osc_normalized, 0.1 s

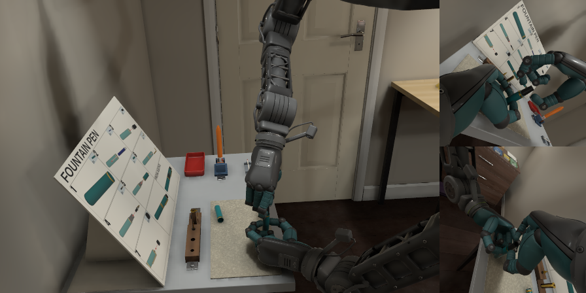R 218 -2 77, 8 1 -100, 37 93 4, 13, tips 18 27 107, 18 67 108, 6 44 74, -10 40 66. L 220 -12 45, 17 -99 0, -99 -17 1, 3, tips 18 -33 107, 19 -58 108, 6 -45 63, -10 -43 56. Base. Camera 309 643 559, 0 -90 -44, -100 3 -6

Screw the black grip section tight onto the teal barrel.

[-0.002, 0.011, 0.005, 0.001, 0.004, 0.230, 0.71, 0.000, 0.000, 0.000, 0.000, 0.000, 0.000, 0.000, 0.000, 0.000, 0.000, 0.000, 0.000, 0.000, 0.000, 0.000, 0.000, 0.000, 0.000, 1.00, 0.000, 0.000, 0.000, 0.000, 0.000, 0.000, 0.000, 0.000, 0.000, 0.000, 0.000, 0.000, 0.000, 0.000, 0.000]
